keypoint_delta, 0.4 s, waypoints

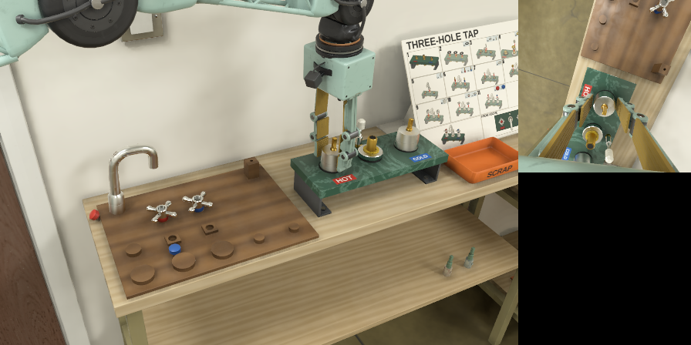R 163 609 948, 4 100 3, -59 0 81, 61. Camera 720, 0 57 82, 100 -1 0

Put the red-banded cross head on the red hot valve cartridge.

R495466498505501498497501504
